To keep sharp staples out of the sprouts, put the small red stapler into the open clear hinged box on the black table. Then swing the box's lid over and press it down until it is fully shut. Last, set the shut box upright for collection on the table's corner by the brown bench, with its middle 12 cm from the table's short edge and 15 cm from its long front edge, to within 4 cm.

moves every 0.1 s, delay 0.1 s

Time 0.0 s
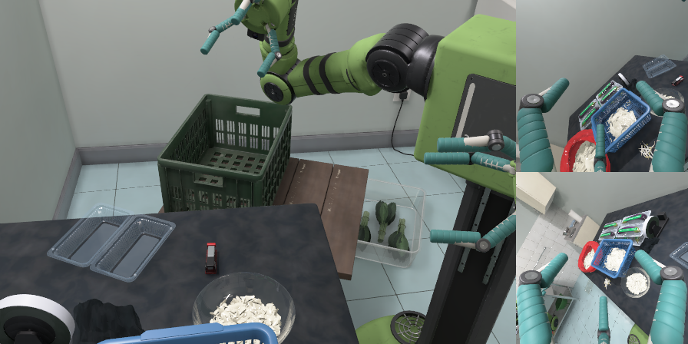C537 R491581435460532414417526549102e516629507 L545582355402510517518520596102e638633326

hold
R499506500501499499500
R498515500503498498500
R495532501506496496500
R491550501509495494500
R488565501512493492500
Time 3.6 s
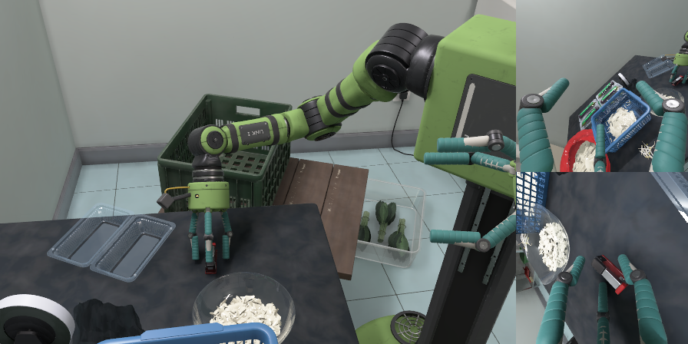C537 R477688430503577436412532534057e536650501 L545582355402510517518520596102e638633326

hold
R500500500500500500479
R500500499
hold
hold
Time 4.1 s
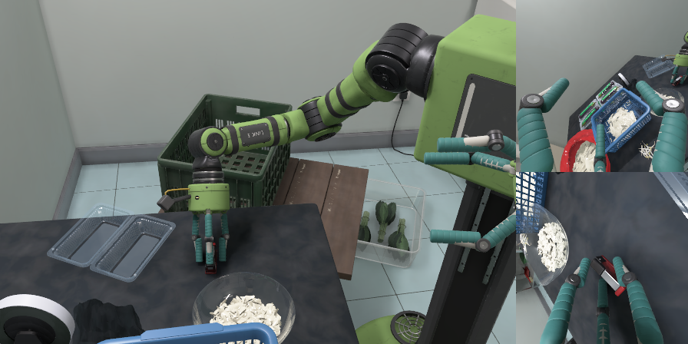C537 R477689430503577436412532534036e536651501 L545582355402510517518520596102e638633326

hold
R500500499500500500464
hold
hold
hold
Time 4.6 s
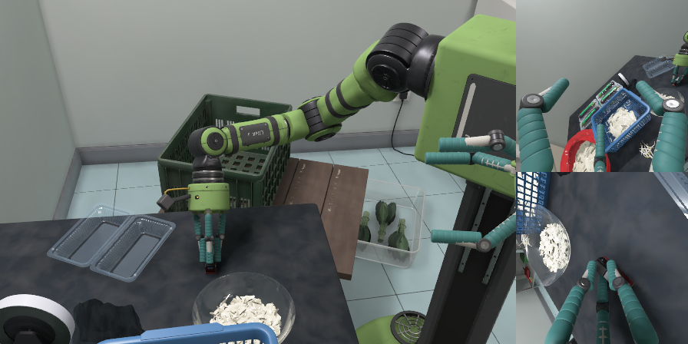C537 R477688430503576435412532534019e535651501 L546582355402510517518520596102e638633326

hold
R500503500
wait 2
R498494500
R494484501e494497500
R487466503500501500500
R480454506500503500500
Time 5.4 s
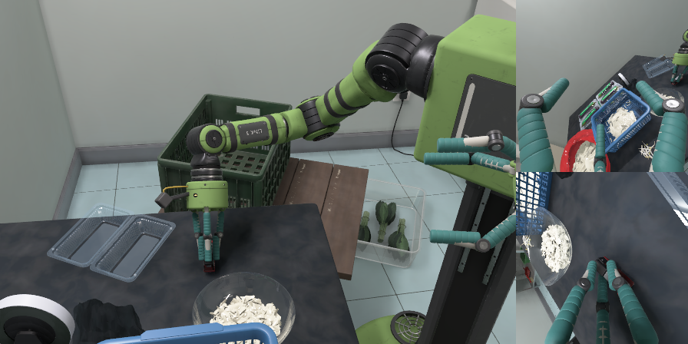C537 R475684430503577436412532534019e533650501 L545582355402511517518520596102e638633326

R465453511500510500500
R449461515500518500500
R434474519500526500500
R426486521500530500500e476490489
R433503519500526501500
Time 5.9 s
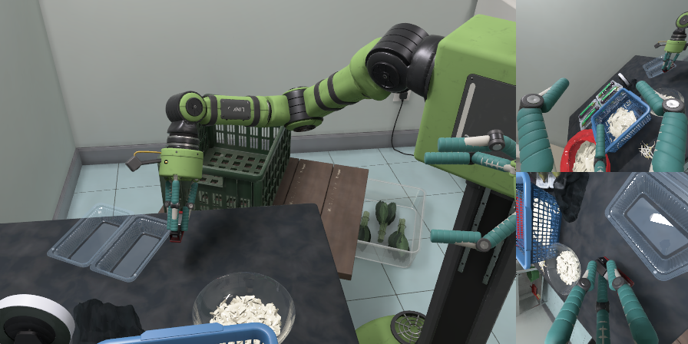C537 R455669436488577437423533555019e523643500 L545582355402510517518520596102e638633326

R445517516500519501500
R463525511500511501500
R476523508
R488516504
hold
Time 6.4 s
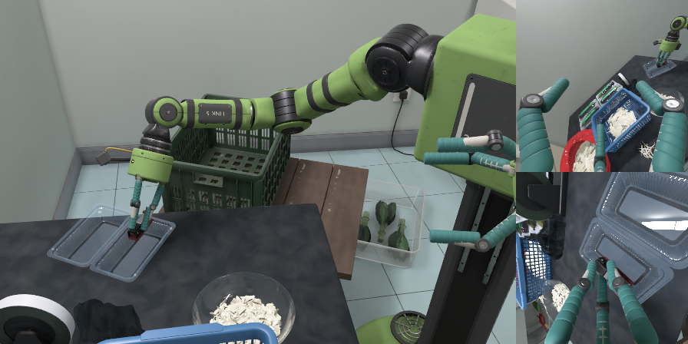C537 R439676440477576440433533567019e518643496 L545582355402511516518520596102e638633326

hold
R500501500
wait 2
R500507501
R501513501
R501522501
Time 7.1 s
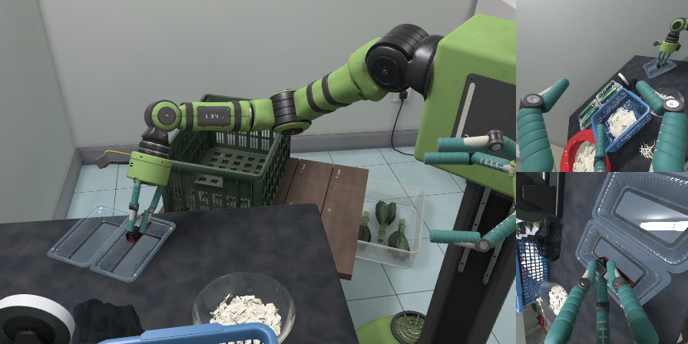C537 R439678441476576440433532567019e519643495 L545582355402510517518520596102e638633326

R502526502
R501524501
R501517501500500500515
R500509500500500500512
hold
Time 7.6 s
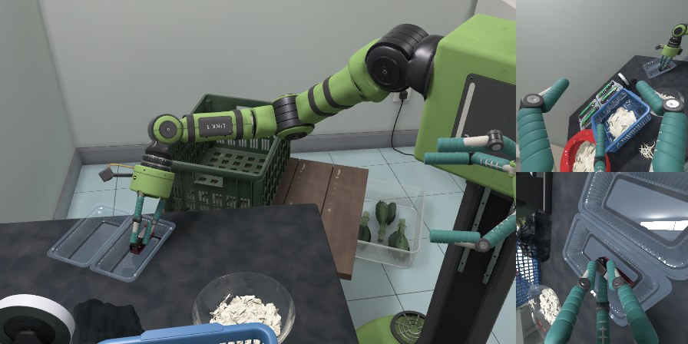C537 R439687441477576440433532567023e520645494 L545582355402511517518520596102e638633326

R500502500
hold
hold
hold
R500491500
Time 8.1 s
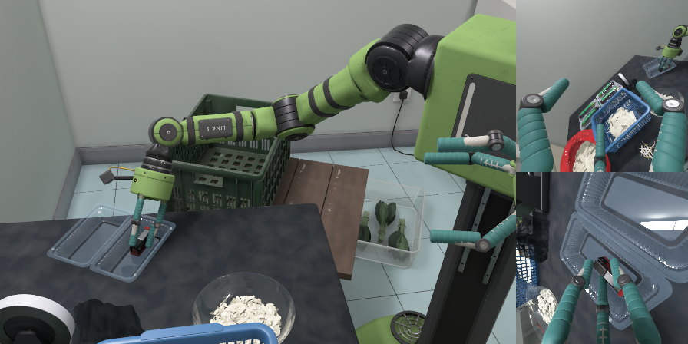C537 R439687441477576440433532567031e520646494 L545582355402510517518520596102e638633326

R500481501501500501507
R495467506502501504500e498493508
R488460513504502509529
R474464528509505520500
R460474543514507532540
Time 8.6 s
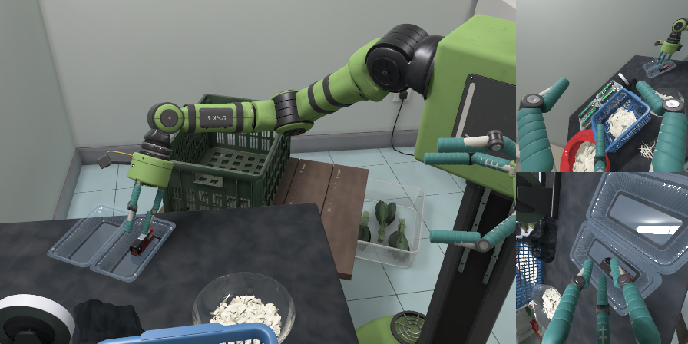C537 R436676445468576444432523570043e520643498 L545582355402510517518520596102e638633326

R450483554518509540539
R447486558519509543535e520510507
R451487554518509540500e517512501
R459489547516508535500e513512497
R470492535512506526500e509509496
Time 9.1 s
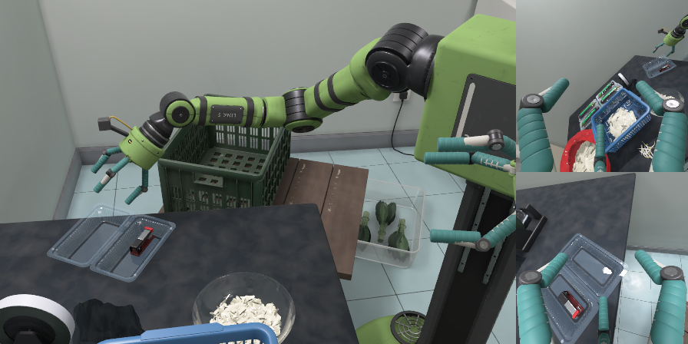C537 R416670466426558467443470576102e526645501 L545582355402510517518520596102e638633326

R480495524508504518500
R488497514505502510500
hold
R498500502501501502500
hold
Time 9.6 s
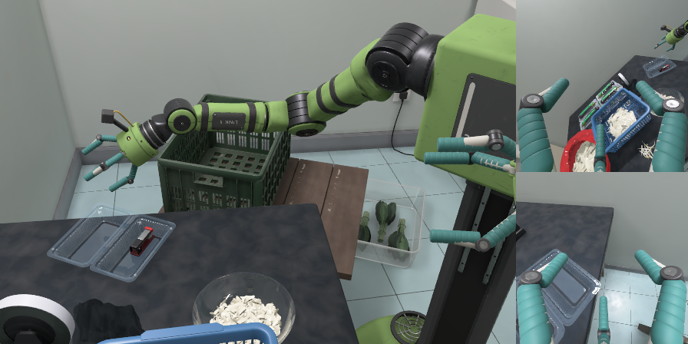C537 R411668472416547473451456575102e527647500 L545582355402510517518520596102e638633326

hold
hold
R499506500499499502500
R498513500498498505500
R497523499497497508500
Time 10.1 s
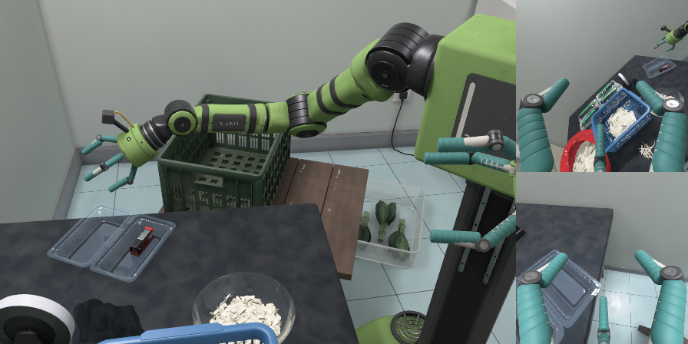C537 R411670472415545473452455575102e528647500 L545582355402510517518520596102e638633326

R496528499496496511500e502500502
R493527497496496511500e497498500
R490520494e490497496
R488511492499500505500
R489505490
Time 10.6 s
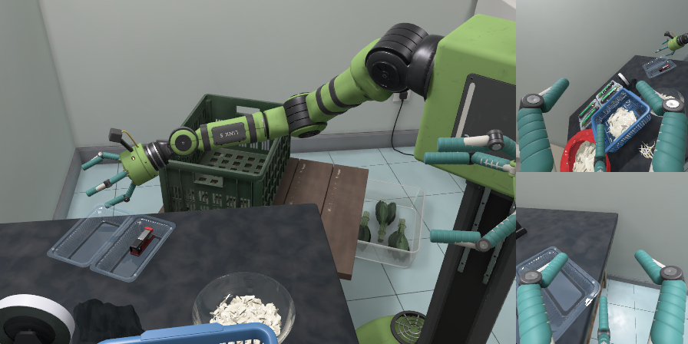C537 R408679470412533467454453575102e526647499 L545582355402511516518520596102e638633326

R492499491500499501500
R496493494500497499500
R500485496500495498500
R503476497501492497500
R507469495501490497500
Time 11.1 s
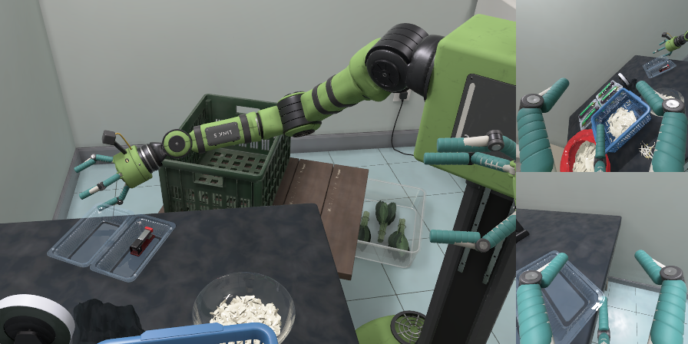C537 R406675468413534463451453573102e524645499 L545582355402510517518520596102e638633326

R511467492502488496500
R516469489502487496500
R520471488502486496500
R525475486502485496500
R527478485503484497500
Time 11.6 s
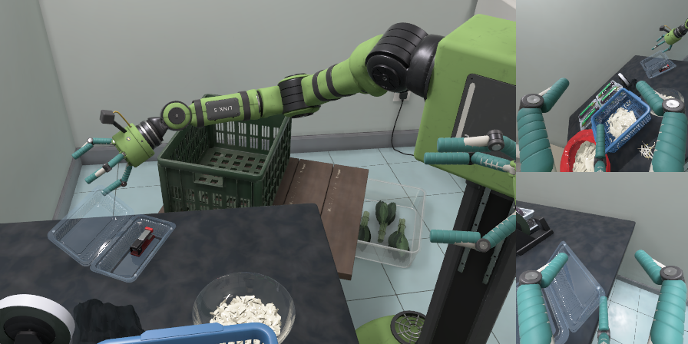C537 R412663464423540450436454562102e524637508 L545582355402510517518520596102e638633326

R530483484503484497500
R532487484503484497500
R532493483505487494500
R531501481510492489500
R528509479515498483500
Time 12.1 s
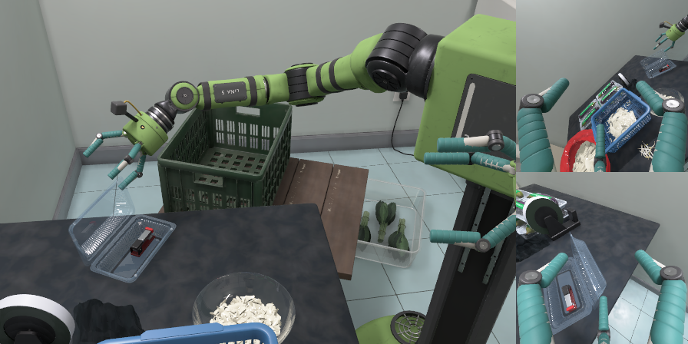C537 R425658457437548439422456545102e527633513 L545582355402510517518520596102e638633326

R525517479520502478500
R521523480522505476500
R518528483522507475500
R515532486522507476500
R514534489521506476500
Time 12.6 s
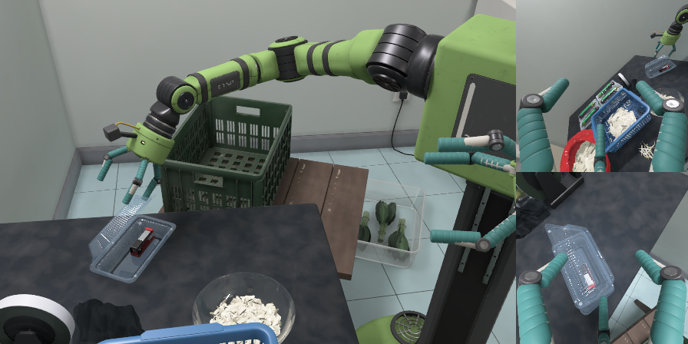C537 R434667449456581461413471539102e515617513 L545582355402510516518520596102e638633326

R511533491518504479500
R510529493515502482500
R507525497512502486500
R504519500e472446461
R502515502504501496500e483468473
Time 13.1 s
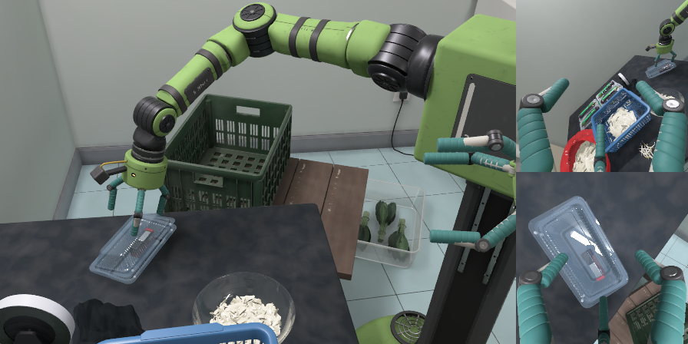C537 R438680446476595481409485538102e498593498 L545582355402510516518520596102e638633326

R501510501
R500508501
hold
hold
hold
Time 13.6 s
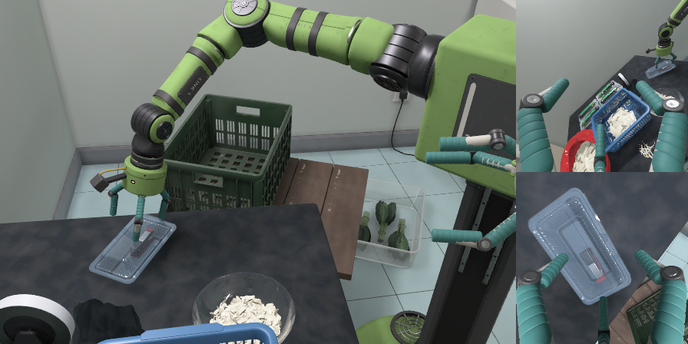C537 R438681446477595481409486538102e496590494 L546582355402510516518520596102e638633326

hold
R500503502
R500498503500502499500
R501491502497504498500
R501482499491507497500e520540531
R502474495485511496500
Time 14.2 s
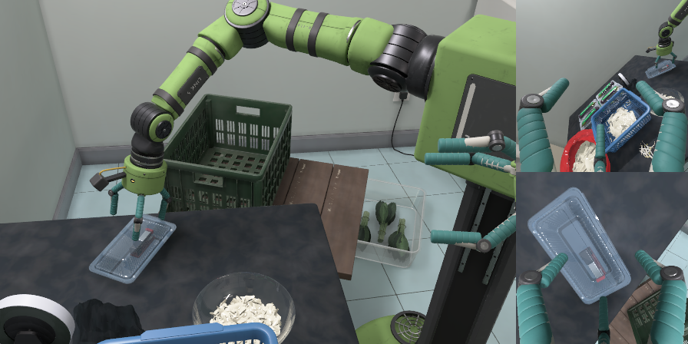C537 R438680447478595479409488541102e499594499 L545582354402511517518520596102e638633326

R503478490476517493500
R502487485469524491500
R502498481465526489500
R501504480466525490500
R501510486474519493500
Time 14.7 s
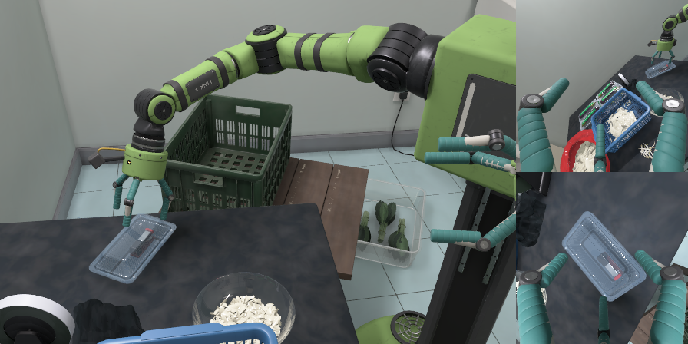C537 R439674441478585452424516563102e509617507 L545582355402510517518520596102e638633326

R501515492484512496500
R501515497
R500514499497502499489
hold
R499504499500500500480
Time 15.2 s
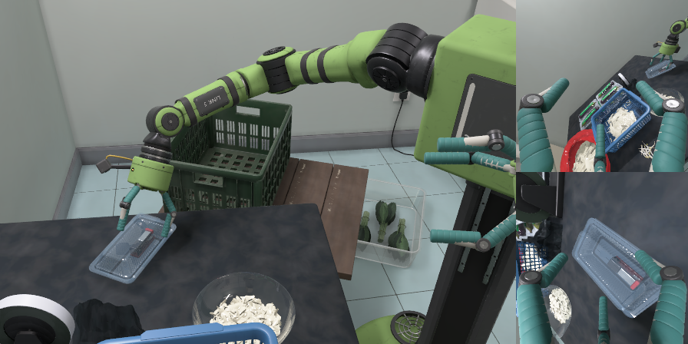C537 R439679438475576440435533568097e513624507 L545582355402510517518520596102e638633326

hold
R500502499
hold
hold
R505503500500499500494
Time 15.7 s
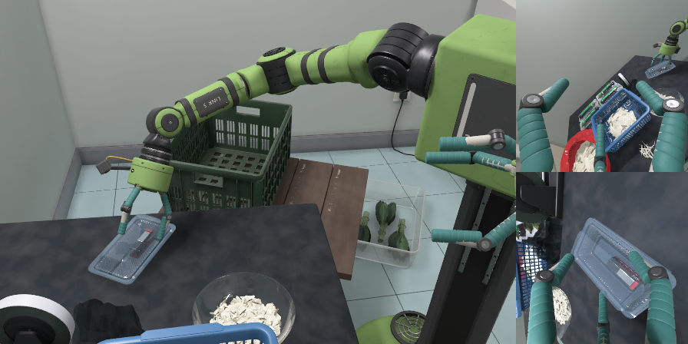C537 R439679438475576440435533568087e513624507 L546582355402510517518520596102e638633326

R511503501
R524503505501497499500
R536503509501496499500
R547504512502495498500
R554504513502495498500
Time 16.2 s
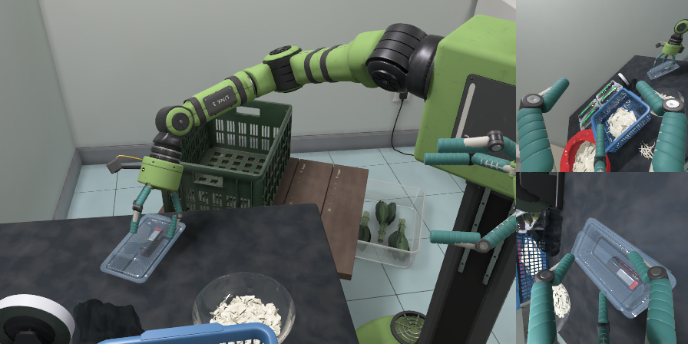C537 R448679440476576439432532566087e519625512 L545582355402510517518520596102e638633326

R557504514502494498500
R558504514502494498500
R559504513502493498500e547513517
R559504511503493498500e551521511
R560504510503494499500e553524506
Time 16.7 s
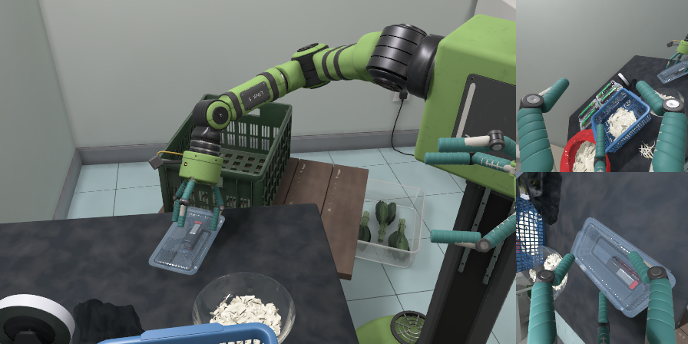C537 R470679445482577439427531561086e537628521 L545582355402510517518520596102e638633326

R560504508503494499500e554523503
R559504507502494498500e555523499
R558504507502494498500e555523494
R552504506502494498500e551522491
R545504504502495499500e545518489
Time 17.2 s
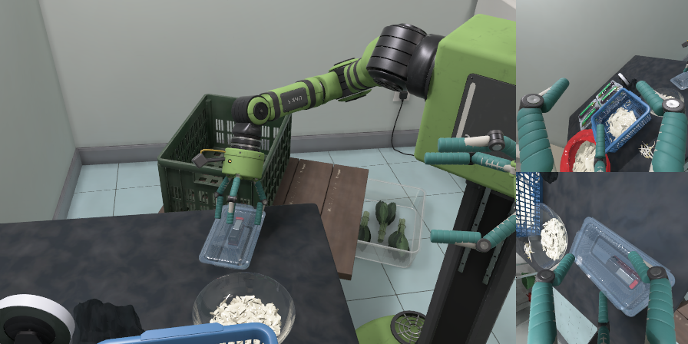C537 R493679448487579440423530557086e559638520 L546582355402510517518520596102e638633326

R534504503502496499500e532511492
R524504502
hold
hold
hold
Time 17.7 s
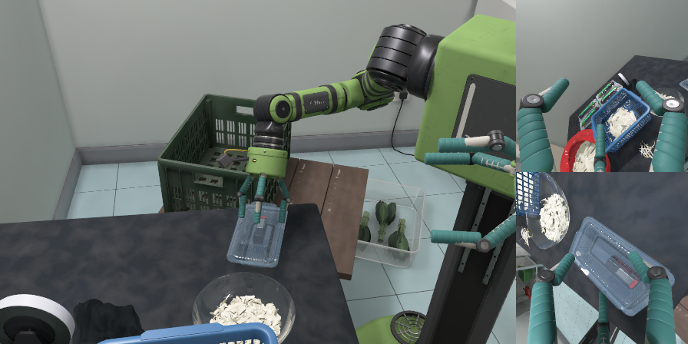C537 R502679448489580441421529554086e568640519 L546582355402510517518520596102e638633326

hold
R503503501500499499516
R503501501
R502492501
R500478500e496502498
R500458500e490503497
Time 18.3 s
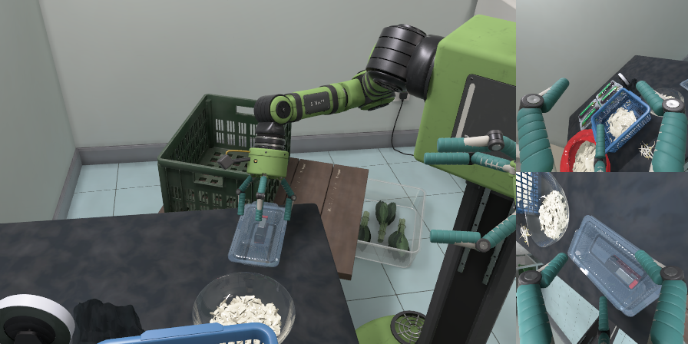C537 R503678449490580441421530554102e568640519 L545582355402510517518520596102e638633326

R500445500
R500445500
R501455500
R500473500
R500486499
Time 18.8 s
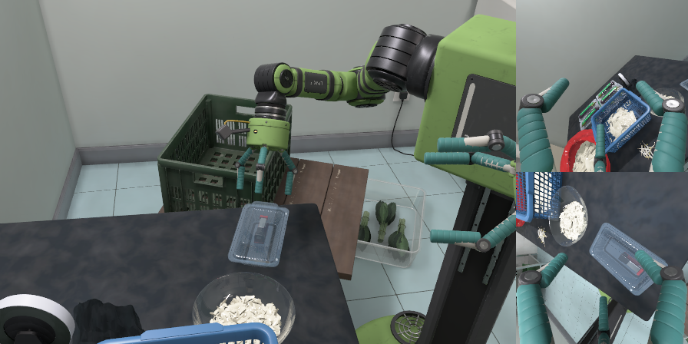C537 R503659449490580441421530554102e562638520 L545582355402510517518520596102e638633326

R500496500
hold
R500500500
hold
hold
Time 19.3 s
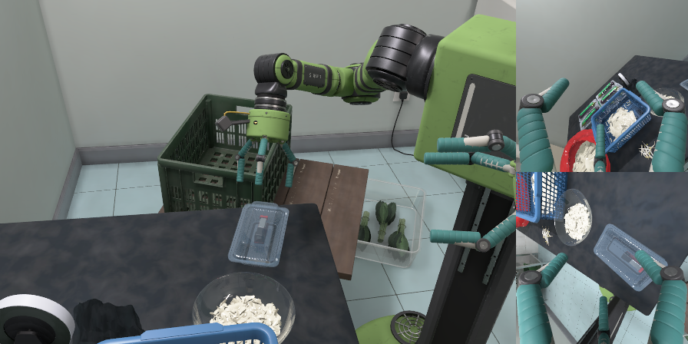C537 R503657449490580441421530554102e561638520 L545582355402510517518520596102e638633326

hold
hold
hold
hold
hold
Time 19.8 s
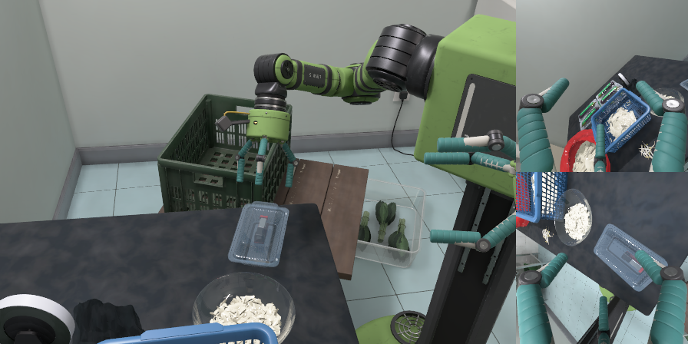C537 R503657448490580441421530554102e561638520 L545582355402510517518520596102e638633326

done
